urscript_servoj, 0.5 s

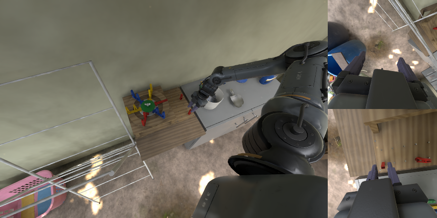R joints 81 98 -122 107 -38 7 36, 281 -491 92, 18 30 -94, 86 -52 0, 30. L joints 167 46 -126 128 -82 53 159, 320 250 554, 0 0 -100, 0 -100 0, 94. Torso joints 529. Base. Head -55 62. Camera 197 -53 836, 27 -39 -88, -82 -58 0
servoj([1.4062, 1.7127, -2.1354, 1.8659, -0.6551, 0.1156, 0.6211]) # right
rq_move(173) # right
servoj([2.9159, 0.7997, -2.2001, 2.2385, -1.4364, 0.9298, 2.7743]) # left
rq_move(0) # left
set_torso([0.529])
set_base([0.000, 0.000, 0.0000])
set_head([-0.9555, 1.0773])

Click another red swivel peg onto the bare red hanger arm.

servoj([1.3493, 1.6303, -2.2085, 1.8015, -0.5076, 0.1180, 0.6606]) # right
set_base([0.000, 0.000, 0.0002])
